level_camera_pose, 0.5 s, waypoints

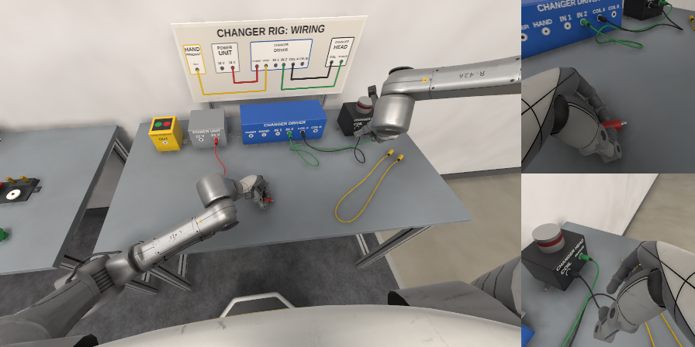R 351 479 527, -25 84 48, 96 15 24, 10, tips 17 32 122, 18 70 123, 7 47 80, -11 44 71. L 22 623 353, 50 85 -17, -26 -4 -97, 0, tips 18 -39 122, 19 -63 123, 7 -47 74, -11 -44 65. Base. Head -7 53. Camera 626, 0 80 60, 100 0 0
R588620382475584548596515524010t500500500i500500500m500500500r500500500 L506656338550585483474496403000t500500500i500500500m500500500r500500500 B500500500 E500500

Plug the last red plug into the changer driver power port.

Rt500500499i500499500r500500499 L505653338550585483475496403000t501489496i502510495m500499495r500498495
